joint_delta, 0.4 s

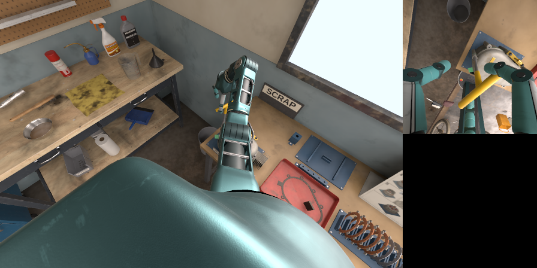R joints -33 51 60 32 -85 130, 543 371 282, 1 0 -100, -4 -100 0, 80, tips 0 -47 153, 32 19 152, -52 30 152. Torso joints 829. Base. Camera 82 50 888, 36 37 -86, 72 -69 0

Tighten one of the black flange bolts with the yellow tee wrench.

R500489521495495523497t500497500i528516499m532481494 B500500500
